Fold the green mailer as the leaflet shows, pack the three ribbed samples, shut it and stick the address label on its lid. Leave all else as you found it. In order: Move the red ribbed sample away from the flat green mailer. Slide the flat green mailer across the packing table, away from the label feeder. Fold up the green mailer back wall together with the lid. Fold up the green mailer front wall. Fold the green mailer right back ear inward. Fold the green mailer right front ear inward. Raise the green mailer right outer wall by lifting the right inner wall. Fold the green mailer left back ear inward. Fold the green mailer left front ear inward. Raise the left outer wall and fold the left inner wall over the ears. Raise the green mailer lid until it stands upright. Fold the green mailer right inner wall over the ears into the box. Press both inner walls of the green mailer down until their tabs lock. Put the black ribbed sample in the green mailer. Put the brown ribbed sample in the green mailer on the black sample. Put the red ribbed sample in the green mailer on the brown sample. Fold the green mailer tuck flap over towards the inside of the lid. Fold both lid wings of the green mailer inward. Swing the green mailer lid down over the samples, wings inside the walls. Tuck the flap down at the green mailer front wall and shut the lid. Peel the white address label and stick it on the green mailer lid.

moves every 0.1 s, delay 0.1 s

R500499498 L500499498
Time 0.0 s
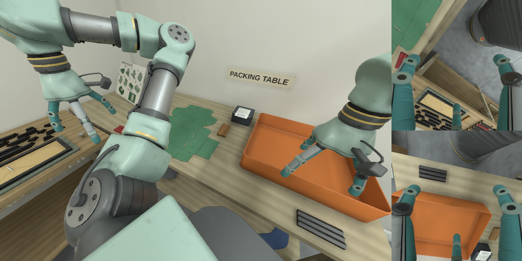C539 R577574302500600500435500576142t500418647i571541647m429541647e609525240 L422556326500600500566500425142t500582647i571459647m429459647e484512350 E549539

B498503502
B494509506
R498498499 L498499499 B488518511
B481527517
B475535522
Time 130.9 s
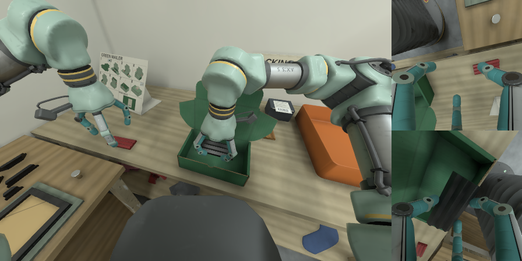C542 R514581317501600505468505405060t500454646i529519645m471519645e583528316 L436566322500600501400500500089t500552647i546474647m455474647e378534292 E500542

hold
hold
hold
R502501500
R505515509498500501500
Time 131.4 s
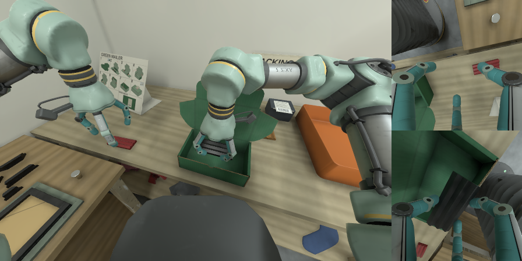C542 R515582317502600505468505405060t500454646i529519645m471519645e583528316 L436566322500600500400500500089t500552647i546474647m455474647e379534292 E500542

R508531518495500502500
R509545519
R507552513497501501500
R504551506
R502545502
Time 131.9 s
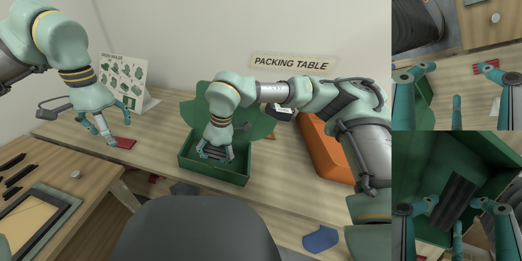C542 R517598323500600500467500405060t500454646i529519645m471519645e586541317 L436566322500600500400500500089t500552647i546474647m455474647e379534291 E500542

R501535500
R501525500
R501515499
R501506499
hold
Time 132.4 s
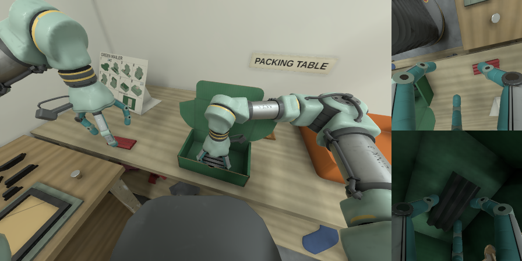C542 R517609323500600500467500406060t500454646i529519645m471519645e587548318 L436566322500600500400500500089t500552647i546474647m455474647e379534291 E500542

hold
Rt500514497i498495499m502495499
Rt500505499i500497500m500497500
Rt500499501i501500501m499500501
Rt500498501i502500501m498500501
Rt500497501i503501501m497501501
Rt500497500i504502501m496502501
Rt500494500i511505501m489505501
Rt500496500i512505501m488505501
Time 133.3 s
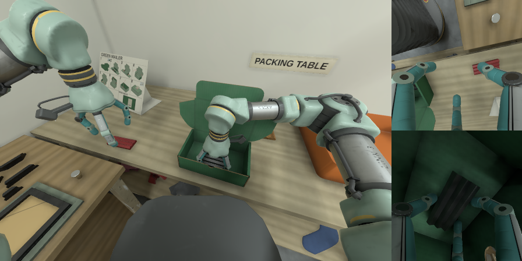C542 R517609323500600500467500406073t500448647i534522647m466522647e587548318 L436566322500600500400500500089t500552647i546474647m455474647e379534291 E500542

Rt500499500i510504500m490504500
Ri508503500m492503500
hold
Ri502501500m498500500
R501497499
R501485499
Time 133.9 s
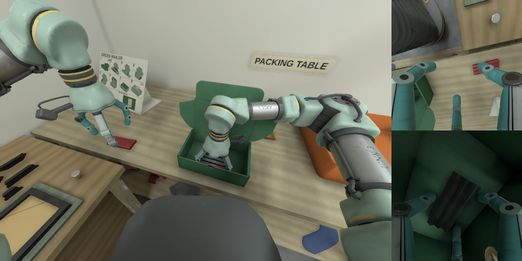C542 R517609323500600500467500406089t500447647i545527647m455526647e587548318 L436566322500600500400500500089t500552647i546474647m455474647e379534291 E500542

R500470499
R500452497
R501441493
R511438487500504500500
R525443480500509500500
